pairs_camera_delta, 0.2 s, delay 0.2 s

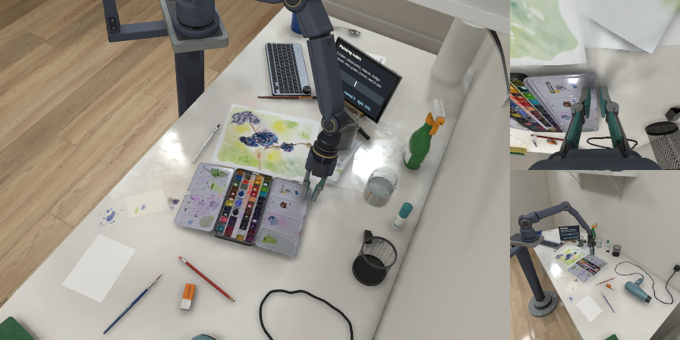R 148 62 1270, -19 78 60, 96 28 -6, 14. Camera 1794, 7 -62 -78

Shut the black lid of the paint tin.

position x=+0 y=+4 z=+5 rotation rx=+0.0 ry=-0.3 rz=-0.4 grip=-14
